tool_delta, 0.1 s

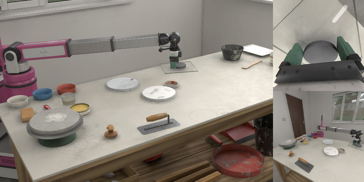R 228 799 2303, 0 100 0, 27 0 96, 90. Camera 822, -2 39 92, 100 4 0

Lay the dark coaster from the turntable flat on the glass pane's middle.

R500499504500500500490
